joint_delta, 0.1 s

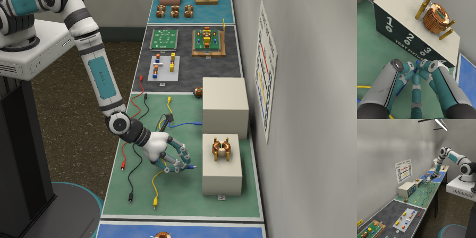R joints 22 58 98 -62 -37 135, 721 -129 60, 73 27 -63, 14 -96 -25, 12, tips 0 -14 147, 13 -4 147, 8 11 147, -8 12 147, -13 -4 147. Torso joints 777. Base. Camera 1148 -1272 1037, -30 78 -55, 94 35 -1

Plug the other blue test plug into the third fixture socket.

R504511493511471481499t500500500i500500500m500500500r500498499l500501500 B500500500
